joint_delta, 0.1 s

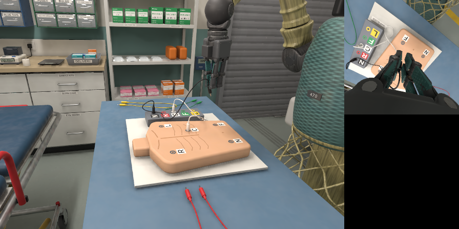R joints 158 6 23 115 -18 -51 21, 612 -74 232, -6 -2 -100, -19 98 -1, 11. Torso joints 563. Base. Camera 1009 591 435, -32 -86 -40, -94 33 3

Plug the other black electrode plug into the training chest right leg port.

R518471538558463652502489 B500500500
